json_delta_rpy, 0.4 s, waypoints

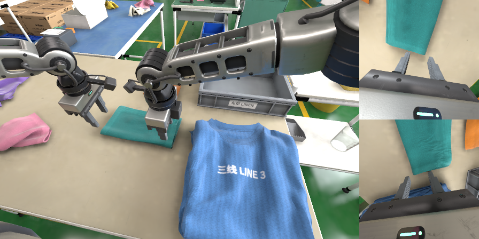R 402 114 87, 12 0 -99, 99 -2 12, 46. L 406 330 87, 11 0 -99, -99 2 -11, 47. Base. Head 12 49. Camera 117 16 465, 65 13 -75, 20 -98 0

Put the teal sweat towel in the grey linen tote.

{"right": {"position": {"x": -0.9, "y": -0.1, "z": -42.5}}, "left": {"position": {"x": 0.1, "y": -0.2, "z": -41.4}}, "base": {"forward": -0.2, "left": 0.0, "turn_left": 0.0}}
